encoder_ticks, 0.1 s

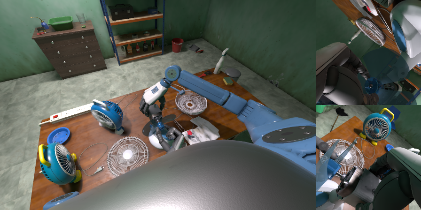R joints 29 48 -35 108 84 -78 -52, 595 -224 248, 0 0 -100, 1 100 0, 69, tips 21 24 177, 29 114 178, 6 114 178, -18 110 173, -39 111 155. L joints 26 9 -98 106 -58 -73 -20, 469 -221 231, 99 13 6, -14 95 28, 22, tips 19 -35 177, 21 -94 178, 9 -64 89, -14 -61 79, -31 -59 73. Torso joints 567. Camera 126 -34 915, 58 -27 -77, -42 -91 0
2375,2589,1647,3278,3005,1162,1458,69,21,24,177,29,114,178,6,114,178,-18,110,173,-39,111,155,2343,2146,928,3253,1390,1219,1815,22,19,-35,177,21,-94,178,9,-64,89,-14,-61,79,-31,-59,73,567

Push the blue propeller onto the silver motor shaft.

2374,2590,1648,3278,3007,1162,1457,54,23,54,171,30,95,176,6,103,175,-17,106,173,-39,111,155,2346,2148,930,3255,1395,1223,1814,7,20,-50,174,23,-83,175,9,-64,89,-15,-61,79,-30,-59,73,566
